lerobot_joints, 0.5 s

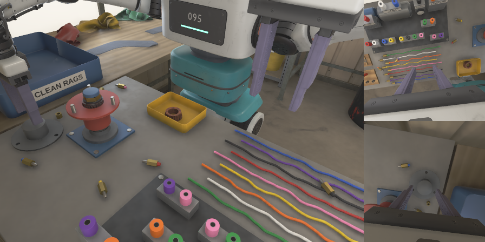R joints 107 26 -108 60 -71 88 30, 591 -216 929, -1 0 -100, 3 -100 0, 76. L joints 142 60 -108 97 120 -114 40, 380 339 1119, 0 0 -100, 0 -100 0, 56. Torso joints 290. Base. Camera 740 432 1326, -62 -49 -62, -63 77 2
{"right_j1.pos": 106.6, "right_j2.pos": 25.6, "right_j3.pos": -108.4, "right_j4.pos": 60.0, "right_j5.pos": -71.3, "right_j6.pos": 88.5, "right_j7.pos": 29.8, "right_grip.pos": 60, "left_j1.pos": 142.0, "left_j2.pos": 59.9, "left_j3.pos": -107.7, "left_j4.pos": 97.5, "left_j5.pos": 119.6, "left_j6.pos": -113.8, "left_j7.pos": 40.1, "left_grip.pos": 44, "t1.pos": 290.2, "forward.pos": 0.0, "left.pos": 0.0, "turn_left.pos": 0.0}

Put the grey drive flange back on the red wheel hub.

{"right_j1.pos": 105.9, "right_j2.pos": 26.1, "right_j3.pos": -108.7, "right_j4.pos": 61.0, "right_j5.pos": -71.8, "right_j6.pos": 87.3, "right_j7.pos": 30.7, "right_grip.pos": 60, "left_j1.pos": 141.9, "left_j2.pos": 59.9, "left_j3.pos": -107.7, "left_j4.pos": 97.5, "left_j5.pos": 119.6, "left_j6.pos": -113.9, "left_j7.pos": 40.1, "left_grip.pos": 44, "t1.pos": 290.3, "forward.pos": -0.2, "left.pos": 0.0, "turn_left.pos": 0.0}
